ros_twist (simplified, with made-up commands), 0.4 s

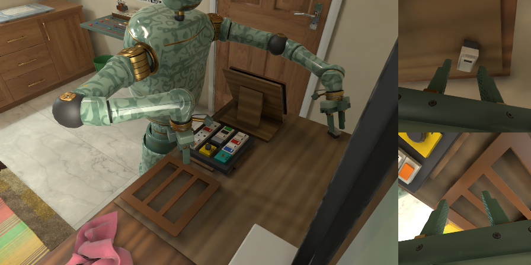R 381 -318 111, 0 0 -100, 83 -56 0, 57. L 756 210 57, 40 -24 -88, 51 86 0, 44. Base. Camera 813 -805 740, -46 62 -64, 80 59 -1

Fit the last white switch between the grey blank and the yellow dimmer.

right_twist: {linear: {x: 0.000, y: 0.000, z: 0.000}, angular: {x: 0.00, y: 0.00, z: 0.00}}
right_gripper: {position: 0.057}
left_twist: {linear: {x: 0.001, y: 0.001, z: -0.053}, angular: {x: 0.00, y: 0.00, z: 0.00}}
left_gripper: {position: 0.044}
cmd_vel: {linear: {x: 0.000, y: 0.000}, angular: {z: 0.000}}
